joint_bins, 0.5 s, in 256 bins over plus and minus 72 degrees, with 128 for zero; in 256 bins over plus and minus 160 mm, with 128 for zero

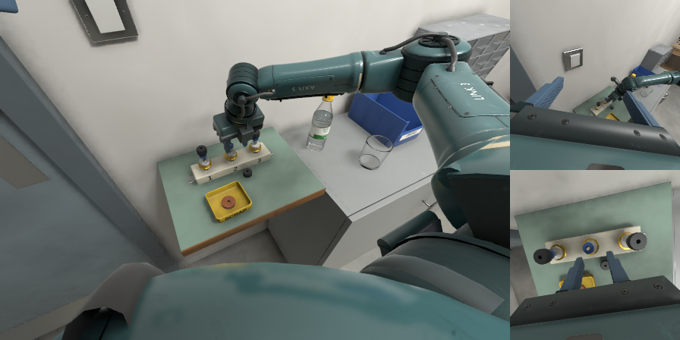R joints 88 45 -99 102 -108 71 59, 521 -193 103, 29 2 -96, 3 -100 -1, 42. L joints 81 48 -36 127 -104 72 26, 435 91 476, 67 -67 -33, -73 -68 -10, 110. Torso joints 436. Base. Head -27 49. Camera 99 -35 511, 58 -30 -75, -46 -89 0

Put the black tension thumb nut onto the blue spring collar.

119 125 126 115 144 134 117 97 128 128 128 128 128 128 128 255 128 128 128 128 128 128
